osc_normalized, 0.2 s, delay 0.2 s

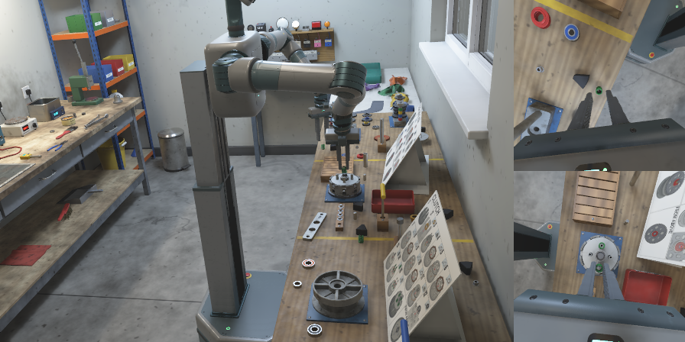R 448 -26 141, 0 20 -98, 100 0 0, 17. L 315 519 63, -1 0 -100, -87 -50 1, 33. Base. Camera 544 -1889 953, -22 89 -40, 98 20 -10

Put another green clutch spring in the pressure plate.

[0.000, -0.011, -0.061, 0.004, 0.014, 0.000, 0.87, 0.001, -0.005, -0.059, 0.000, 0.000, 0.000, 0.48, 0.000, 0.000, 0.000]
